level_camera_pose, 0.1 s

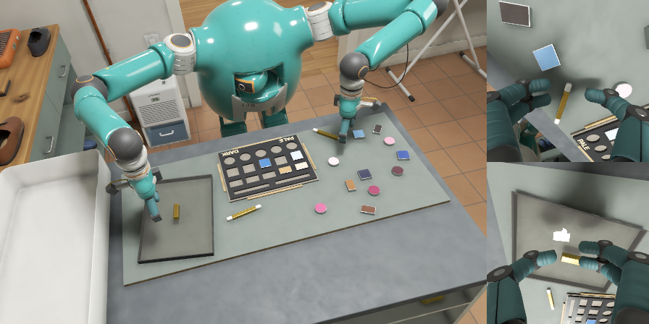R -306 791 578, 0 100 0, -37 0 93, 27, tips 0 -23 129, 12 21 130, -12 22 130. L 225 830 847, 0 100 0, -35 0 -94, 43, tips 0 31 130, 12 -30 130, -12 -29 130. Base. Camera 877, -7 74 67, 100 10 0
R423698395500600500463500593027t500500500i500500500m500500500 L556707462500600500465500406043t500500500i500500500m500500500 B500500500

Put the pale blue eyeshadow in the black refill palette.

Rt500501500i500499500 L565710465500600500493500400043t500501500
